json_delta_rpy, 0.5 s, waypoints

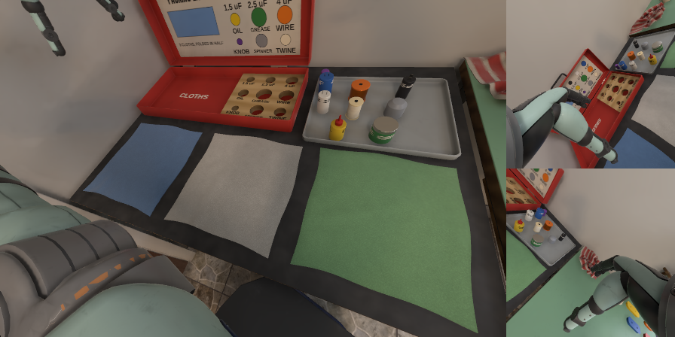R 477 -203 272, 0 0 -100, 96 28 0, 81, tips 13 -10 103, 18 89 104, 3 90 105. L 329 451 307, 0 0 -100, -100 0 0, 81, tips 13 10 103, 18 -89 104, 3 -90 105. Base. Head 38 42. Camera 225 52 385, 33 46 -83, 58 -79 -20

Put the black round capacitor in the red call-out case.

{"right": {"position": {"x": 0.0, "y": 0.3, "z": 0.0}, "rotation": {"roll": 0.0, "pitch": -0.1, "yaw": -0.1}}, "left": {"position": {"x": 63.9, "y": 61.5, "z": -29.0}, "rotation": {"roll": -12.4, "pitch": -9.8, "yaw": 5.5}}, "head": {"pan": 0.1, "tilt": -0.2}}
